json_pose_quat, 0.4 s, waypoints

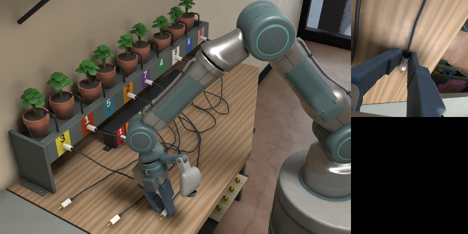R 385 328 12, -29 -2 -96, -95 -7 29, 17. Base. Camera -9 1009 886, 39 -71 -58, -87 -49 1
{"arm": {"position": [0.385, 0.328, 0.012], "rotation": [0.108, 0.724, -0.674, -0.101], "gripper": 0.017}, "base": [0.000, 0.000, 0.000]}

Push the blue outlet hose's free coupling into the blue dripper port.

{"arm": {"position": [0.383, 0.327, 0.010], "rotation": [0.113, 0.723, -0.673, -0.103], "gripper": 0.000}}
